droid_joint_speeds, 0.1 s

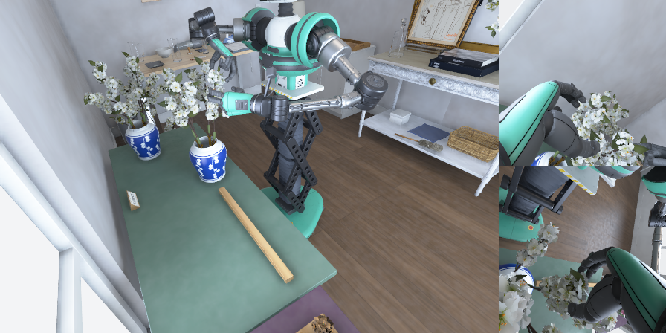R joints 96 31 -77 110 111 -81 -77, 357 24 1257, 46 13 -88, -79 51 -34, 49, tips 14 13 125, 24 78 126, 6 74 125, -10 40 62, -21 40 55. L joints -4 66 3 108 155 -42 0, 444 228 1278, -7 -100 -2, -99 7 -10, 68, tips 15 -5 125, 24 -88 125, 6 -88 125, -10 -41 66, -22 -39 59. Torso joints 428. Base. Camera 786 1019 1591, -37 -71 -60, -85 52 -9

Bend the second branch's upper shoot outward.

[0.04, 0.12, -0.10, 0.33, -0.10, -0.08, 0.38, 0.65, 0.000, 0.000, 0.000, 0.000, 0.000, 0.000, 0.000, 0.000, 0.000, 0.000, 0.000, 0.000, 0.000, 0.000, 0.000, 0.02, 0.00, -0.02, -0.02, 0.00, -0.01, 0.00, 0.30, 0.000, 0.000, 0.000, 0.000, 0.000, 0.000, 0.000, 0.000, 0.000, 0.000, 0.000, 0.000, 0.000, 0.000, 0.000, 0.000, 0.000, 0.000, 0.00]
